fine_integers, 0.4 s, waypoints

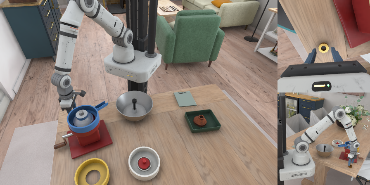R 570 -22 43, 0 0 -100, 87 49 0, 51. Base. Camera 972 600 756, -67 -35 -66, -47 88 0
56973,-2174,4311,-15923,-27042,-26,5147,0,0,0

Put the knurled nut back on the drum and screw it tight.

56950,-2194,1764,-15937,-27030,-23,5147,3,0,-2
